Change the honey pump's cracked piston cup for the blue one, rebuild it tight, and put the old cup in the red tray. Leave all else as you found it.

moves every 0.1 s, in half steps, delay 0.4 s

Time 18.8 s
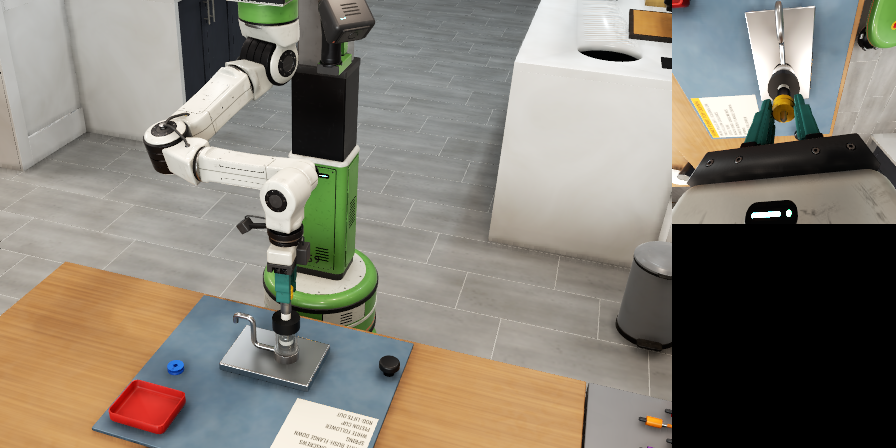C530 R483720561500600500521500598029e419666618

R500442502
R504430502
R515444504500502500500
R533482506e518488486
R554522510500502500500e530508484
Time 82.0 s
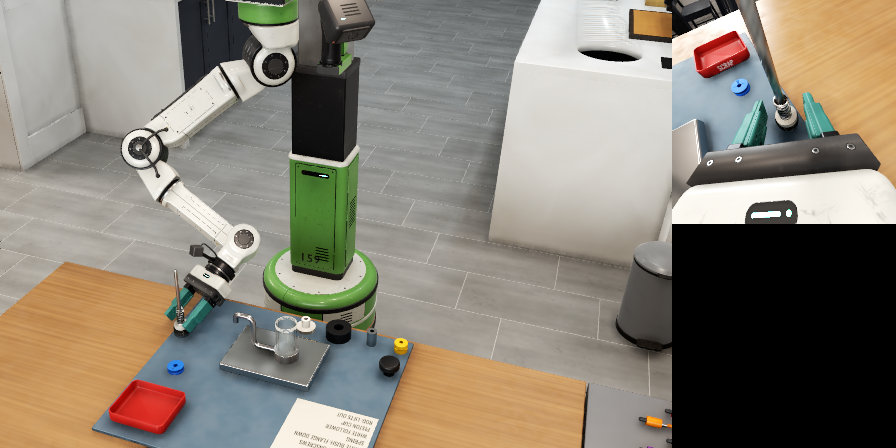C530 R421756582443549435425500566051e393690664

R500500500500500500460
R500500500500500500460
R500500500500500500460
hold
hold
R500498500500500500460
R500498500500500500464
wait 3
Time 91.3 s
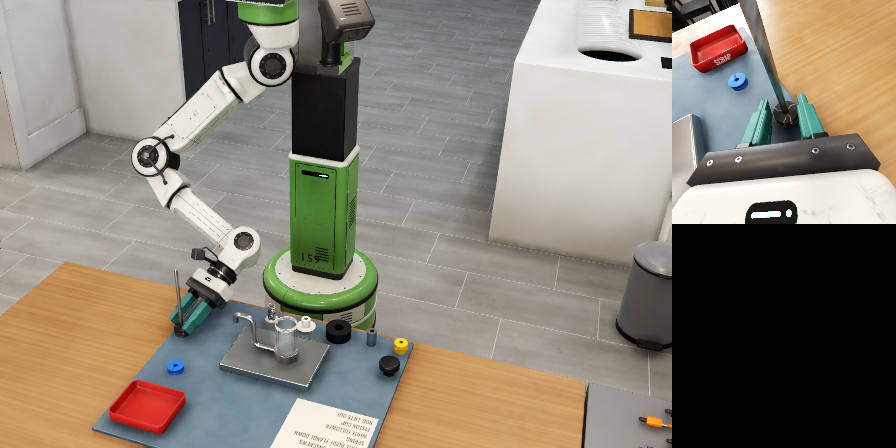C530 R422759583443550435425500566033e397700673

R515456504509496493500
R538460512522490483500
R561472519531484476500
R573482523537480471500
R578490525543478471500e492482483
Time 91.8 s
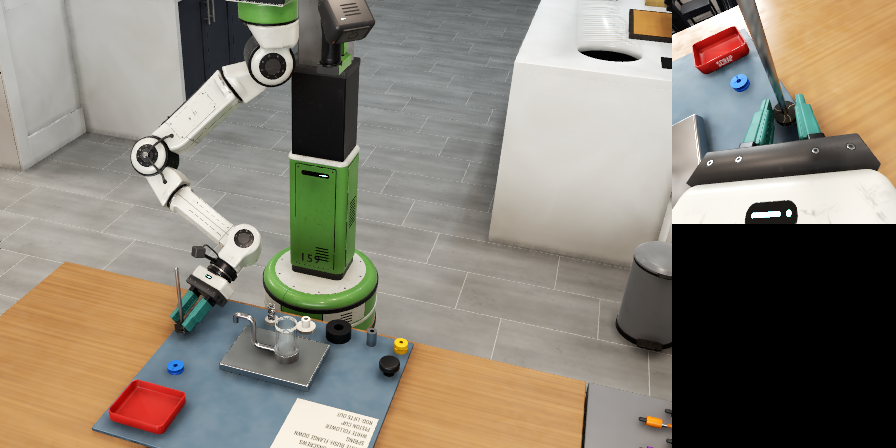C530 R422756583443551435424500565032e396699673

R578492527545478472500
R576492529545478474500
R576492529545478474500
R576494531547480476500
R576494531548480480500
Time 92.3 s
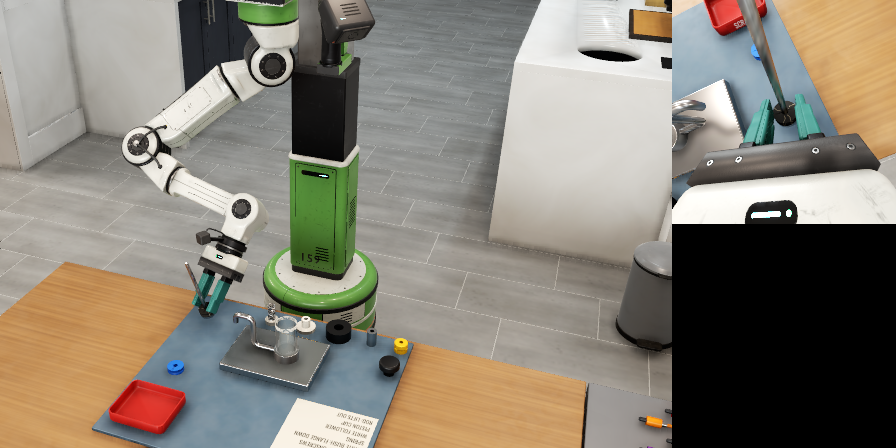C530 R437749588466578447416499554032e392692671

R575494533548478482500
R573494533550478482500
R573494533551480486500
R573494533551480488500
R571494534551478490500
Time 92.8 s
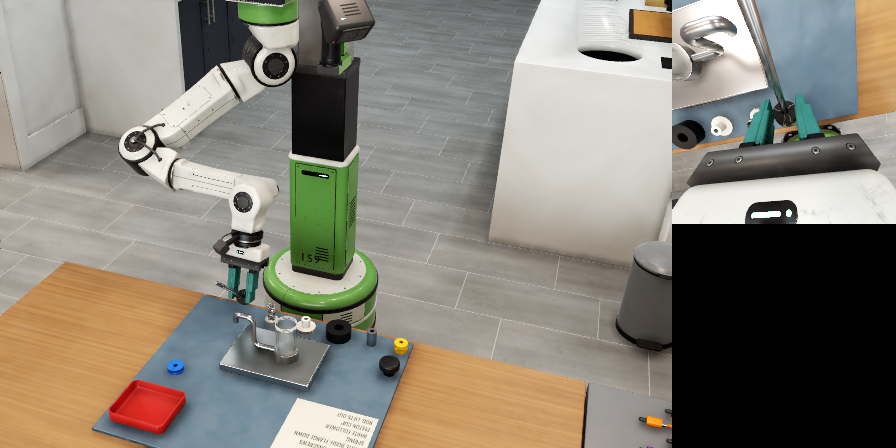C530 R460748597494599485406499534032e395687655

R566494532551478490500e555482425
R558492527543482493500e552472429
R540492517532488496500e542482449
R522496499518494498500e531494470
R507500477508498499500
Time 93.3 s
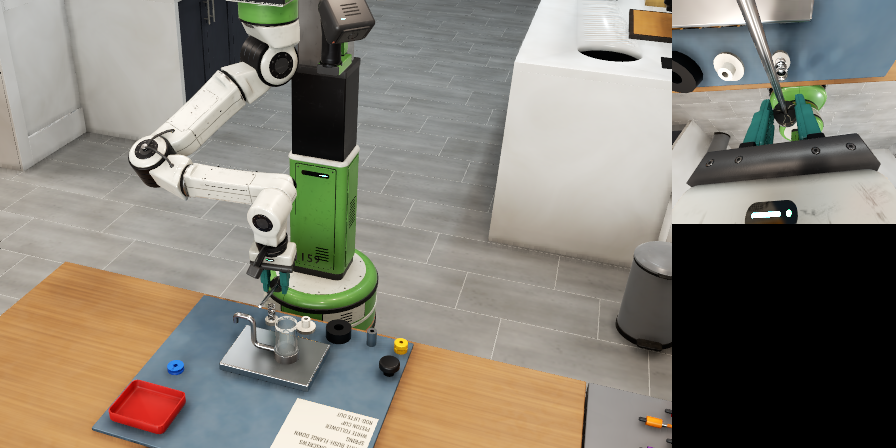C530 R476746605504596526401499516032e405686641

R498498466
R496498468
R499498472
R498500470
R496498470
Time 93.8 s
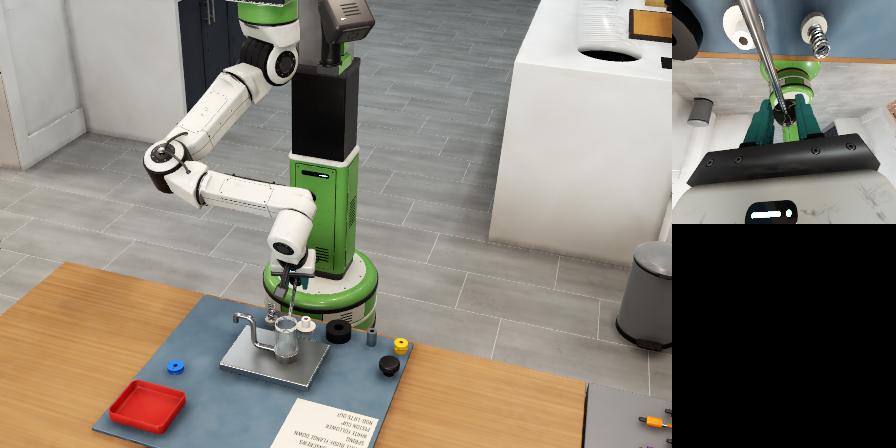C530 R486745605503586550400500506032e417682627

hold
hold
hold
R495498472
R494498454
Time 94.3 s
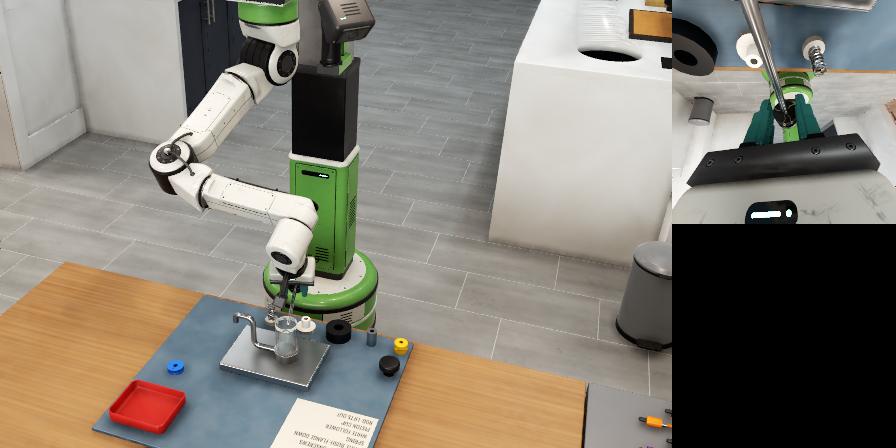C530 R486746601503586551400500506032e419681625

R495496442
R494496438
R492496434e529480472
R492496434e529478472
R493496440e529482476
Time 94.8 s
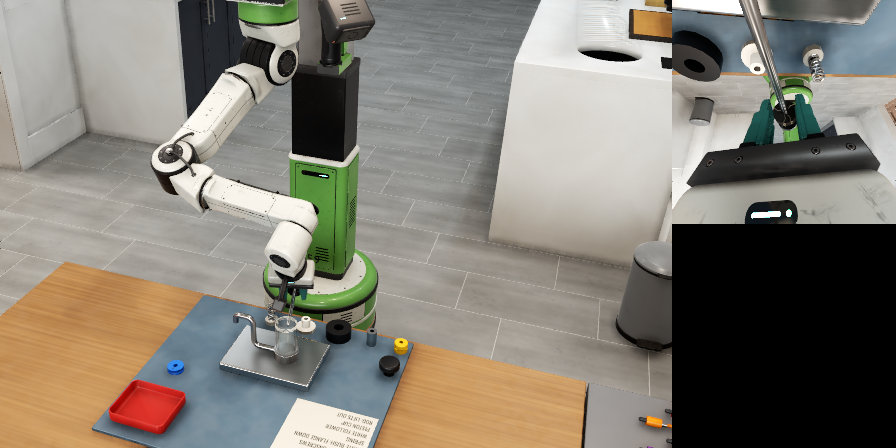C530 R485746597503586551400500506032e421681624

R494496450e524486483
R492496483494502501500
R488498514494504501500
R465502528494508501500
R441506529494512501500
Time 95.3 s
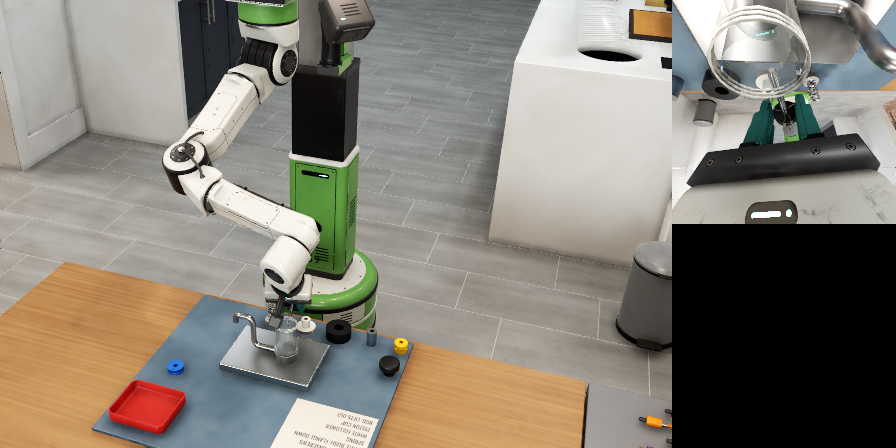C530 R485746583503586552400500506032e429678618

R420508522492516501500e426504551
R412508519492518501500e426500555
R405510516492518503500e429500561
R407510515492518503500e437504562
R415518512492518503500e448506557
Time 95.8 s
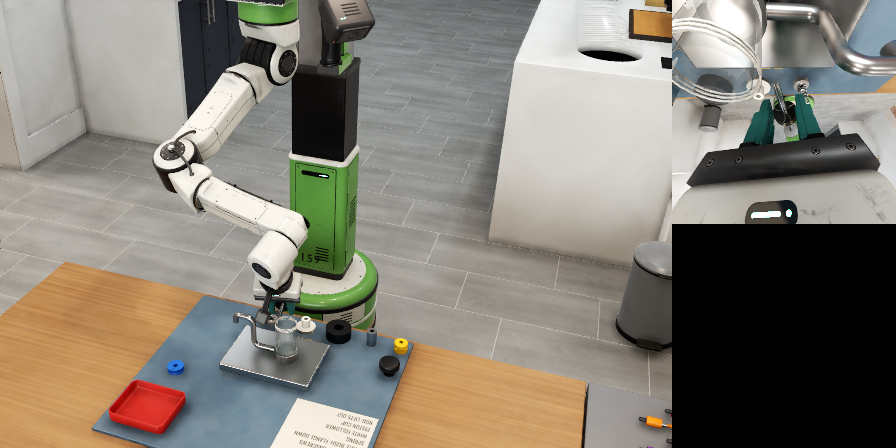C530 R475747586506589546401500513032e416679626

R429526511494514503500e462508549
R457534507496508502500e482512532
R480532504498504502500e498514514
R494522503500502500500e502508504
hold
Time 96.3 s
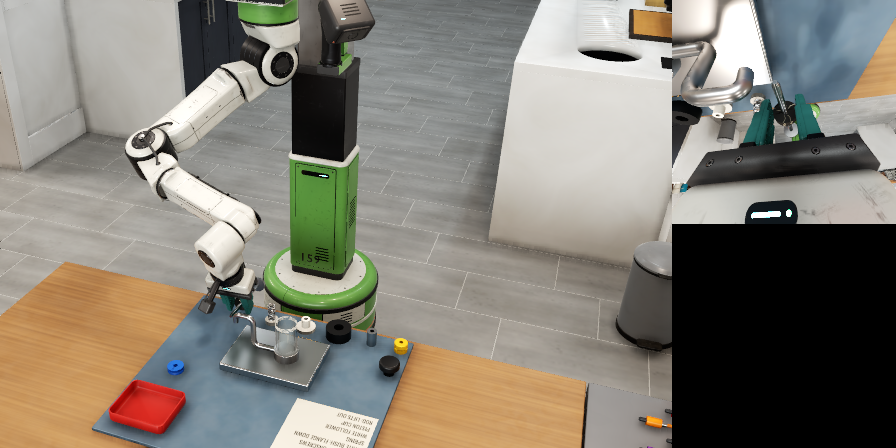C530 R454750589511592538404500528032e402679639

hold
hold
hold
hold
R500510500
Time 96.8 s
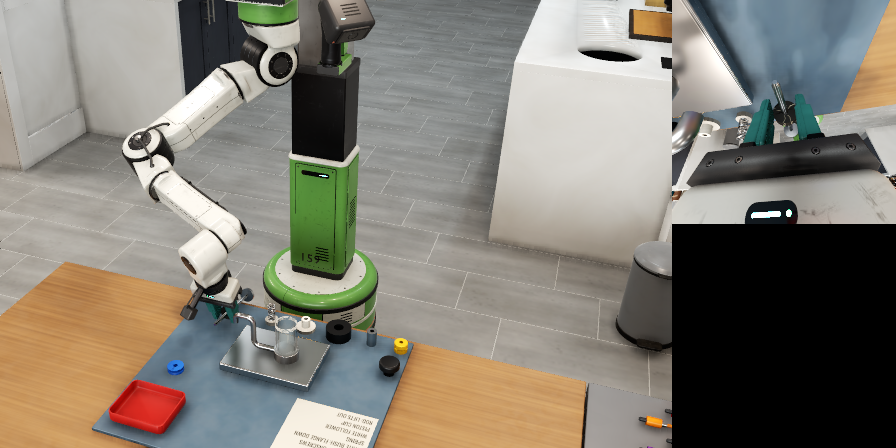C530 R447756590512593536405500532032e400682643

R500520498
R499520492
R496514486
R493506479
R493502473
R485496460498500500500
R482494450500500500500
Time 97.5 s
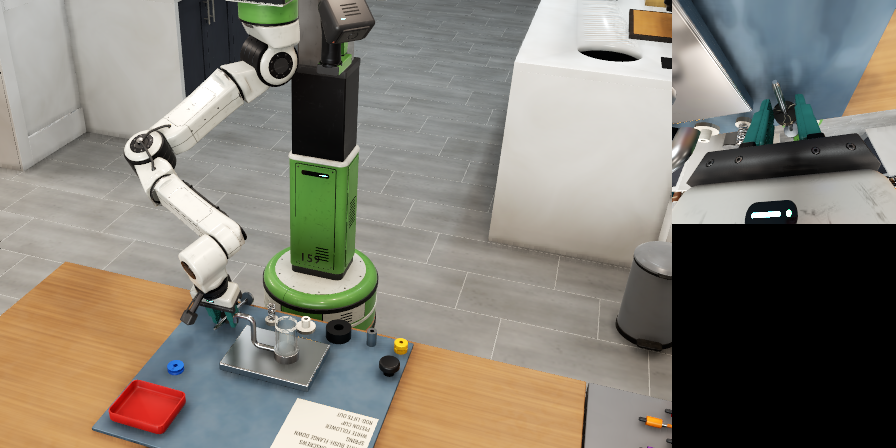C530 R447759590512593536405500532032e402683642

R479494446
R479494444500502500500
R479494444
R481496446500500500500
R482496450
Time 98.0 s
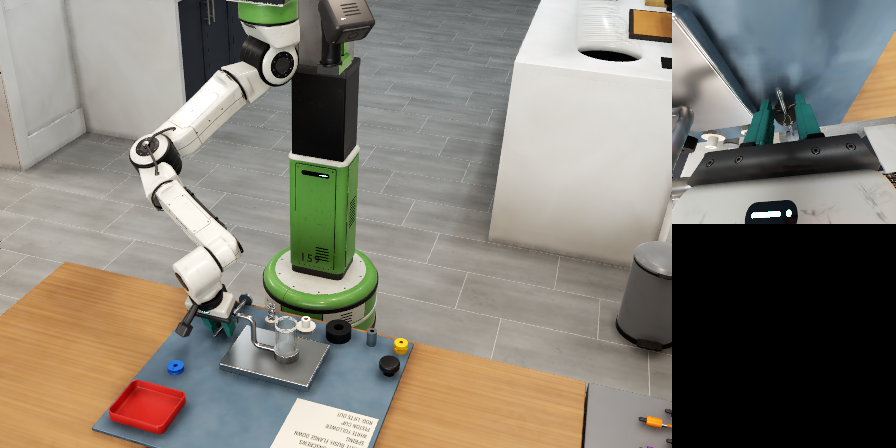C530 R445761583513592538405500531032e406683637

R482494454498500500500
R486494467
hold
hold
hold
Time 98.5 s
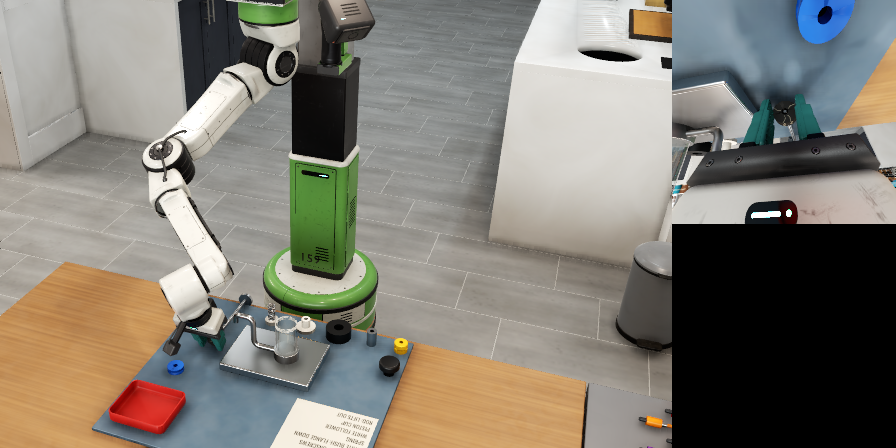C530 R442762572514590541405500532032e416681627

hold
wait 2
R500478498e490484499
R497456494496500502500e476474503
R489446479481500506500e458470515
R479450462465500512500
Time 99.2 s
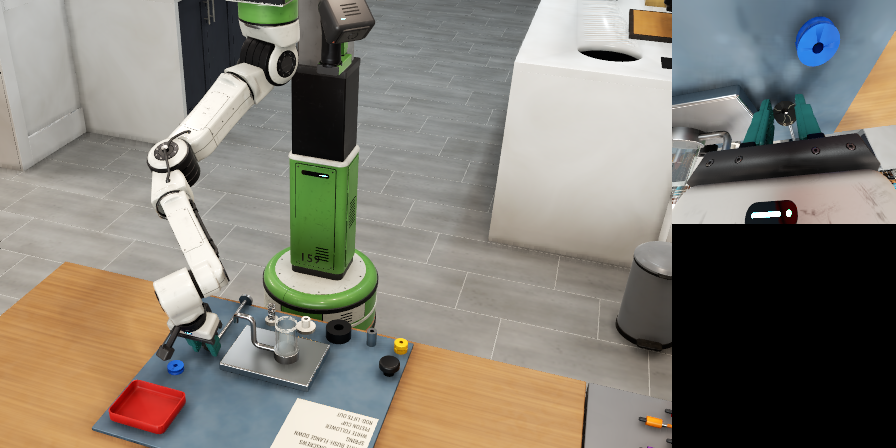C530 R440761568514591540405500532032e418680625

R471460447456500515500
R469472441450500516500
R468480439448500518500
R468484439446500519500
R468490439446500519500
